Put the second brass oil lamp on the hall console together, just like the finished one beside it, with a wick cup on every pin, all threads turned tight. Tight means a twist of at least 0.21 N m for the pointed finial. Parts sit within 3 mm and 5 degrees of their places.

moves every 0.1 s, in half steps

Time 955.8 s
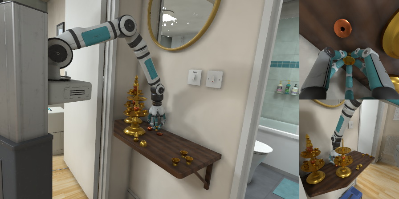C509 R521589531508599511439496579029t500477645i521493644m513518644r487518645l479493645e465448484

Rr503495498
Rt500504498m497495498r503495497l506502497
R498496501
hold
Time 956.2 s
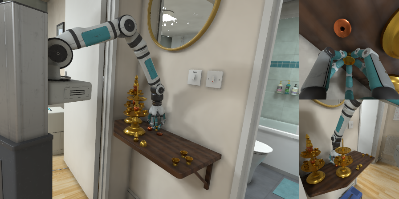C509 R521589532508599511439496579028t500477645i520493645m513517645r487518645l479493644e465448484

Rt500504498i494502497m496495497
Rt500505498r503494497l506503497
Rm496494497l507503497
R498486496501500502500r504494497
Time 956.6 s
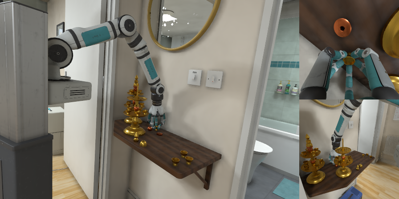C509 R521589532508599511439496579028t500477645i520494644m512517645r487518645l479493644e465448484

R499466492
R500440480500502500500
R499418463501506502500
R500406450503510501500
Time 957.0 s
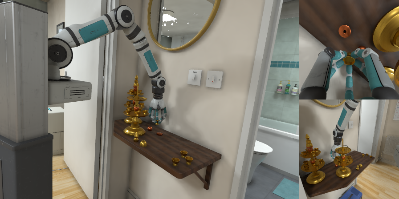C509 R521575526507599512441494581028t500477645i520493644m513517645r487518645l479493645e462440479

R499402444503510501500
R497402444502510504500
R496402447500510504500
R488404448499510503500
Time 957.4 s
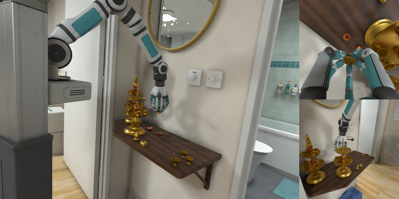C509 R521554515506599513448492585028t500477645i520493644m513517645r487518645l479493645e454425468

R476406450499510503500
R460410450501510502500
R443418451500510500500
R427430454500508500500
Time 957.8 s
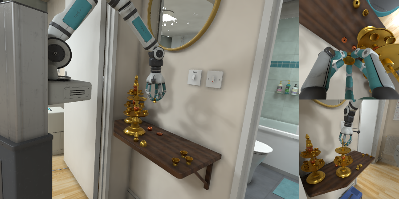C509 R511536504507599513454492588028t500477645i520493644m513517645r487518645l479493645e440413457

R415442457500508500500
R407452462498508501500
R401458469497508499500
R400468485497506499500
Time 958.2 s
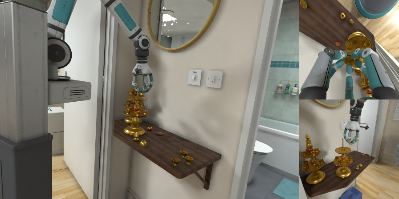C509 R494527497509599512459493591028t500477645i520493644m513517645r487518645l479493645e420404445

R400478507497506499500
R424492531497508499500
R464506551496508500500
R494518551
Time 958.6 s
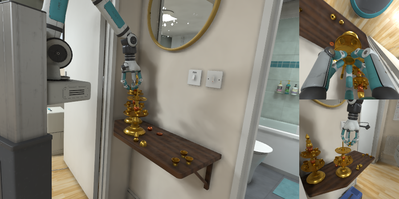C509 R478525502512599509464495593028t500477645i520493644m513517645r487518645l479493645e411403442

R504524533499502503500
R503518512
hold
R499500498
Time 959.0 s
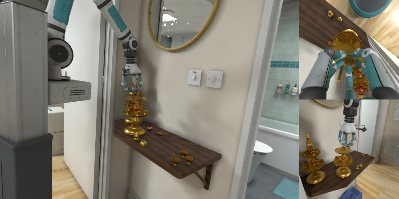C509 R479529507510599509465496593028t500477645i520493644m513517645r487518645l479493645e415404446

hold
hold
R501498497
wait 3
R501498497
Rt500505497r502494497
hold
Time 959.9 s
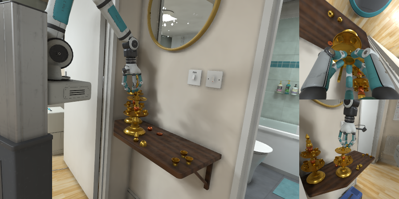C509 R479529507510599509465496593028t500477645i520493644m513517645r487518645l479493645e415404446

R502500499
hold
R501500497
R499510498
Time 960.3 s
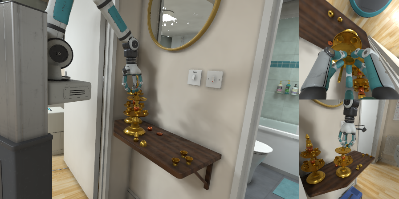C509 R479529507511599509465495593028t500477645i520493644m513517645r487518645l479493645e415404446

R499522498
R499524498
R501518497
R501514497
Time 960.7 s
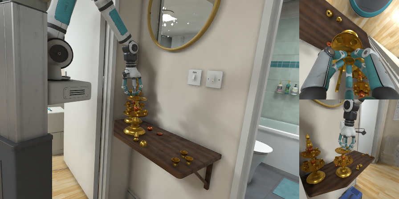C509 R479534507510599509465496593028t500477645i520493644m513517645r487518645l479493645e418404448

R499512498
hold
R499502498
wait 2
Rt500504498i496501498m497495497r502495498l506502497
Rt500501499i499500499m499498499r501498499l502501499
Rt500499500i501500500m500501500r500501500l499500500
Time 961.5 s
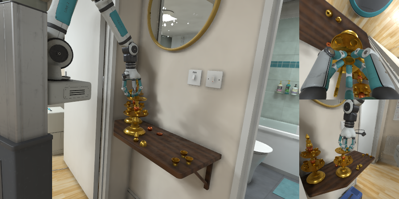C509 R479536507510599509465496593029t500477645i520493644m513518645r487518645l479493645e419405449

hold
hold
hold
R498496496t500499500m501500500r499500500
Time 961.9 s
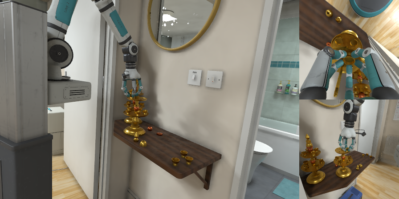C509 R479536507510599509465496593031t500476645i521493644m513519645r487520645l478492645e419405449

R495480489i501500500l500500499
R492468477500502500500
R491476445500506500500l499500500
R495496415501512502500t500499501i503499501m502503501r499502501l497499502
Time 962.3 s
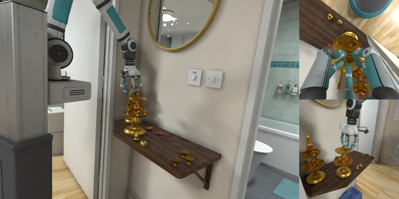C509 R478531501511599508466496594032t500475645i522493644m514519645r486519645l478492644e413403444

R520518406499514503500t500498501i504498501r498503501l496499502
R544536413498514505500t500497501i504498501m502503501
R561548421498516505500t500498501i503499501
R565552425499516503500m501502501r499501501l498500501
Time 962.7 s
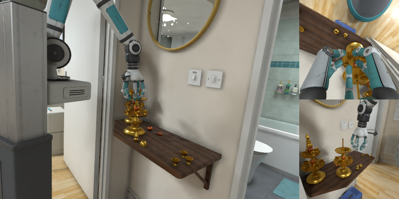C509 R486538483508599508477494597038t500472646i526491646m516522646r484522646l474492646e417404443

R564554428497514503500i501500501
R564554428497514503500
R564556428497516503500
R564556428496516502500
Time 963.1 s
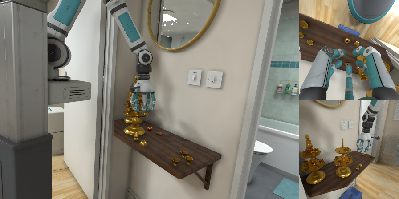C509 R499550467506600506488495599040t500472646i527491646m516523647r483523647l473492647e434408445

R567556429496514502500
R567554429496514502500
R564554428497516503500
R563556429497516503500
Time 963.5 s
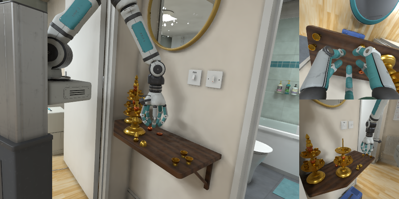C509 R514561452503600504499496600040t500472646i527491646m516523647r483523647l473492647e452417442

R563556429496516502500
R563554429496514502500
R563552431496514502500
R562550431496514502500
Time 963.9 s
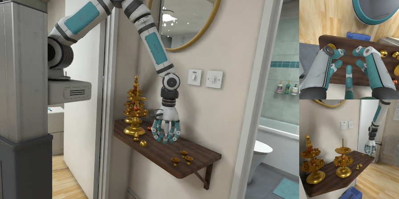C509 R528573437501600502510498599040t500472646i527491646m516523647r483523647l473492647e467428436

R553546442498512501500
R541540454498510501500
R526532469497508499500
R512524484
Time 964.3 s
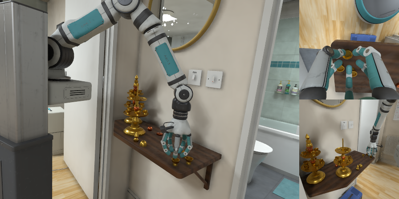C509 R537582427499600501517500598040t500472646i527491646m516523647r483523647l473492647e476439431

R504512494
hold
R498498501
hold
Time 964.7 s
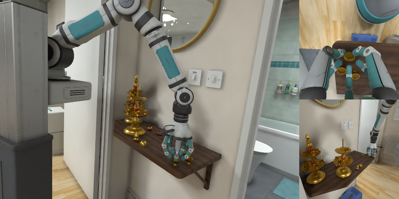C509 R538584426500600500518500598040t500472646i527491646m516523647r483523647l473492647e477440430

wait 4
R496498502
hold
hold
hold
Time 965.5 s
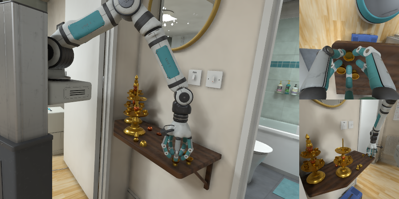C509 R538584426500600500518500598040t500472646i527491646m516523647r483523647l473492647e477440431

R500508500
R499518498t500501500i499500500m499498500r501498500l502500500
R497520499t500505500i495501500m497495500r503496500l505501500
R497514499t500508500i492502500m495493500r505493500l509502500
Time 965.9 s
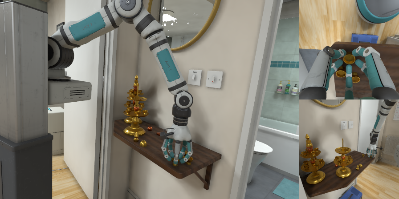C509 R538588426500600500518500598035t500475646i525492647m515520647r485521647l476492647e478442430

R498506501t500511500i490503500m495494500r506492500l510503500
Rt500500501i495502500m498498500r504495500l505502500
Rt500502499i498501499m498497498r502497498l502501499
Rt500505496i494502496m495492495r505493495l506502496
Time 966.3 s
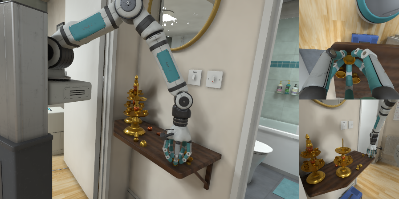C509 R538588426500600500518500598030t500477648i521493648m513519648r487518648l480493648e478443430

Rt500510495i489504494m493489494r507490493l511504494
Rt500511495i487505493m492488493r508488493l513505493
R496494502
R495478504i488504494
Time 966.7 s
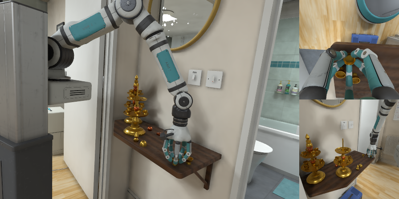C509 R537588426500600500518500598027t500478647i521493647m513518647r487518647l481493647e478443430

R493460514
R488448542500502500500
R479446571499502503500
R474446586499502503500
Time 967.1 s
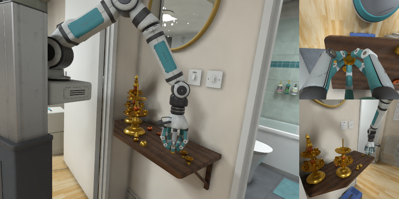C509 R534578437500600499519501598027t500478647i521493647m513518647r488518647l481493647e473435435

R474446590499504503500
R474446590
R473444588498502501500
R473444586
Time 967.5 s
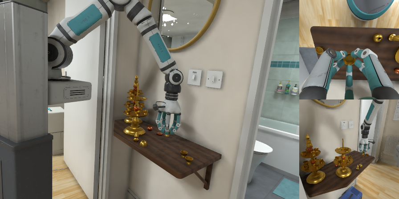C509 R529566456499600498521502598027t500478647i521493647m513518647r488518647l481493647e465427445

R473444588501504502500
R473446588501504502500
R473446588501502502500
R473446586499502503500
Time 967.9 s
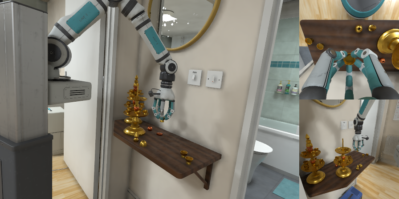C509 R523555476498600497523503597027t500478647i521493647m513518647r488518647l481493647e456421452

R473444586m494488494l511504494
R473444586501504502500
R473446586501504502500
R473446586
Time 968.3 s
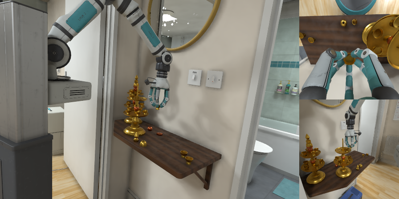C509 R517543494497600497526504597027t500478647i521493647m513518647r488518647l481493646e449418458

R471446587501502502500
R466448587501504502500
R460450583
R452452574500502500500
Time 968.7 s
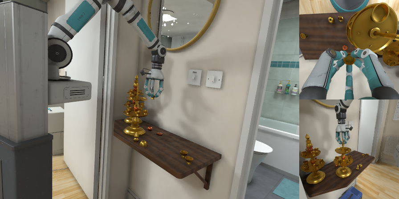C509 R509533513496600496528505596027t500478647i521493647m513518647r488518647l481493646e443416463

R441456559
R435466535
R438482512
R456500500
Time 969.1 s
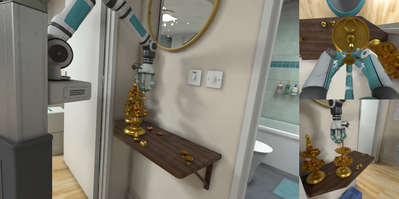C509 R496527520497600496528505596027t500478647i521493647m513518647r488518647l481493646e434412463

R477510497
R492510497
hold
hold
Rr506488493
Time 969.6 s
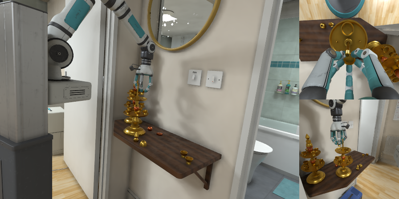C509 R494529519496600496528505596027t500478647i521493647m513518647r488518647l481493646e433412463

hold
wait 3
R501498497
hold
R500500496
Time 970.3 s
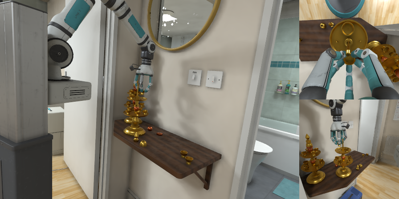C509 R495529519496600496528505596027t500478647i521493647m513518647r488517647l481493646e434412463

hold
hold
R499510498
R498520496
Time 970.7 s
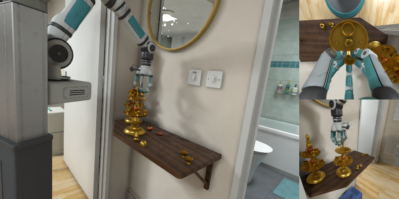C509 R494531519496600496528505596027t500478647i521493647m513518647r488517647l481493646e434412463

R498522496
R498518496
R499514498
R501512497
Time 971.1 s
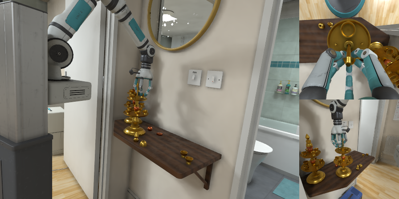C509 R494535519496600496528505596027t500478647i521493647m513518647r488517647l481493646e435413464

hold
hold
Ri488505493m495487494r506488494
hold
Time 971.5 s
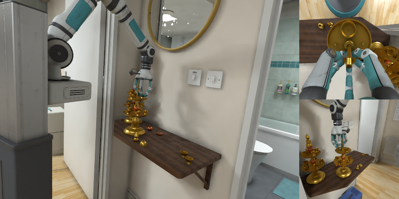C509 R495535519496600496528504596027t500478647i521493646m513518647r488517647l481493646e436414465

Rt500508496i490504495m496490496r504491496l508503496
Rt500503499i497501499m498497499r502497499l503501499
Rt500499500i500500501m500501500r500500499l499500500
Ri501500500r500500499
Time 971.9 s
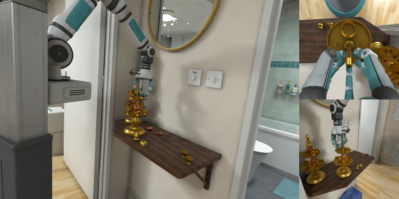C509 R495535519496600496528504596030t500477647i522493647m513519647r487518647l480493647e436414465

Rt500499500m501501500r499500500
R499500498i501500499r499501500l499500500
Rt500497500i503499500m502502500r498502500l497499500
Rt500495499i505498499m503503499r497504499l494498499
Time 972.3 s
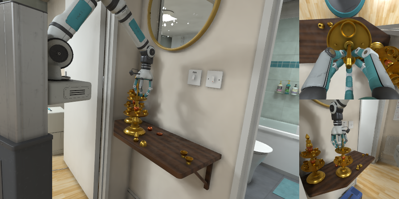C509 R494535519496600496528505596033t500475647i523492647m514520647r486519647l479493647e436414465

Rt500496500i504499500r498503500l495499500
Rt500499500i502500500m501502500
Rm500501500
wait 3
R499494498t500499500m501501500r499501500l499500500
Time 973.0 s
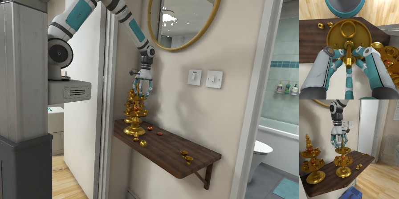C509 R494535519496600496528505596039t500473647i527492647m516522647r484522647l474492647e436414465

R506480499i501500500
R518468501
R550474493501504502500
R577490481499506503500
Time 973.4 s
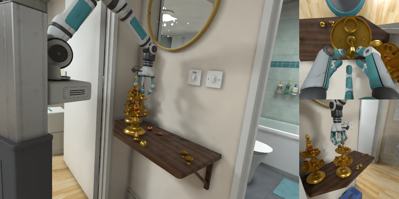C509 R499531519496600497529504596041t500472647i527492647m517523647r483523647l473492647e437414464

R580514458500504500500
R568532435501504497500
R555544421
R548548420501504497500
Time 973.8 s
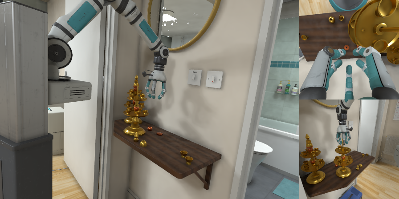C509 R515537507496600497532504595041t500472647i527492647m517523647r483523647l473492647e446418463

R544552422
R544554422
R541556421501502497500
R541556421501504497500
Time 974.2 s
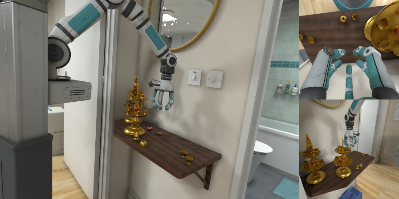C509 R525549491496600498534503594041t500472647i527492647m517523647r483523647l473492647e455422459

R540556421501504497500
R540556423
R540554423501504497500
R540554423
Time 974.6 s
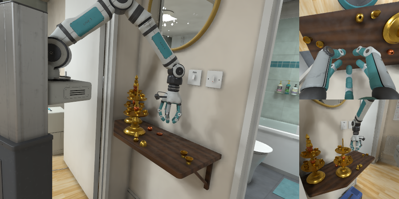C509 R533560476497600499536502593041t500472647i527492647m517523647r483523647l473492647e465429454

R540554421500502496500
R540556421500502496500
R540552421501504497500
R539550426
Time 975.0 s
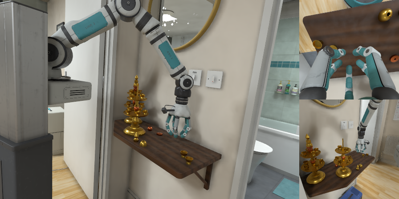C509 R544573457498600500538501592041t500472647i527492647m517523647r483523647l473492647e474438447

R533546435499502498500
R524540450499502498500
R514530468
R506522484501502497500
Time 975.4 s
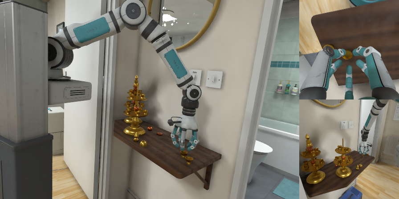C509 R550583447499600500539501592041t500472647i527492647m517523647r483523647l473492647e480446441

R501512493
R499502498499500498500
hold
hold
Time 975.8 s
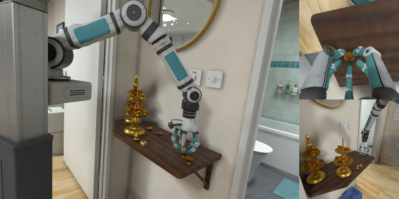C509 R551584446500600500540500592041t500472647i527492647m517523647r483523647l473492647e481447441

R497498499
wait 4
R496496502
hold
hold
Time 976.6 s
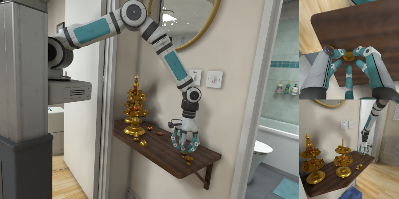C509 R550584446500600500540500592041t500472647i527492647m517523647r483523647l473492647e481447441

R497498499
hold
R497504499
R497514499
R497520499t500505500i496501500m498497500r502497500l504501500
R499518498t500508500i493502500m496494500r504494500l507502500
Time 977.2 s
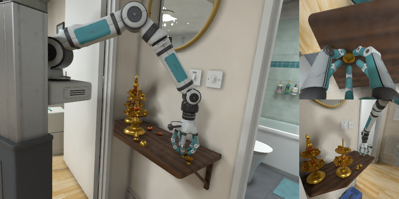C509 R550586446500600500540500592041t500472647i527492647m517523647r483523647l473492647e482449441

R497510499t500511500i490503500m494492500r506491500l510503500
R497502499t500506500i494501500r504495500l506502500
Rt500502499i498500499m499499499r501499499l502500499
Rt500505497i494502496m497495496r504495496l507502496
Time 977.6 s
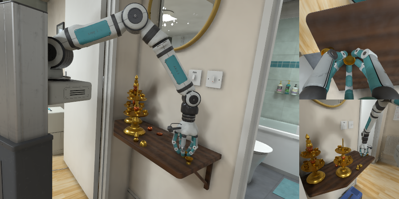C509 R550589446500600500540500592028t500479648i522493648m514519648r486518648l478493648e483450441

Rt500508495i489503494m494491494r507491494l511503494
Rt500510495i487504493m492489493r508489493l514504493
hold
R496486502m492490494
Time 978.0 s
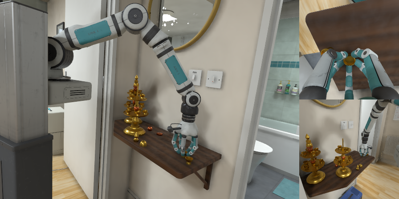C509 R550589446500600500540500592026t500480647i521494646m513518646r487517646l480494647e483450441

R493468503
R479450516500504500500
R457440536501512502500
R442434552503516501500
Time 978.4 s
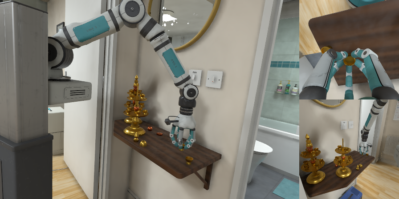C509 R547582448500600500542500591026t500480647i521494646m513518646r487517646l480494647e478442443

R437434556503516503500
R437434554503514503500
R437434554502514504500
R435432555502516504500
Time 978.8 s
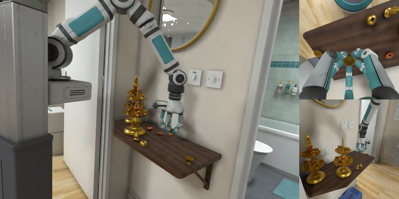C509 R532566462499600502553499585026t500480647i521494646m513518646r487517646l480494647e466428447

R435432557503516503500
R435434557503516503500
R435434555502516504500
R437432556502516504500
